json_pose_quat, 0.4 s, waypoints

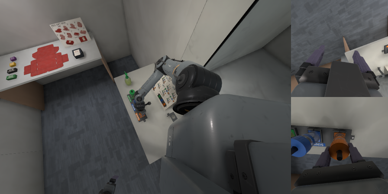R 256 -301 137, 0 0 -100, -77 64 0, 56. L 315 235 314, 0 0 -100, 0 -100 0, 94. Base. Head -80 66. Camera 170 -59 1072, 7 -40 -91, -98 -18 0
{"right": {"position": [0.256, -0.301, 0.137], "rotation": [0.001, 0.425, -0.905, 0.000], "gripper": 0.056}, "left": {"position": [0.315, 0.235, 0.314], "rotation": [0.000, 1.000, 0.000, 0.000], "gripper": 0.094}, "base": [0.000, 0.000, 0.000], "head": [-1.394, 1.153]}

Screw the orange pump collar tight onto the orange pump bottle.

{"right": {"position": [0.256, -0.301, 0.135], "rotation": [0.001, 0.026, -1.000, 0.000], "gripper": 0.050}, "head": [-1.392, 1.153]}
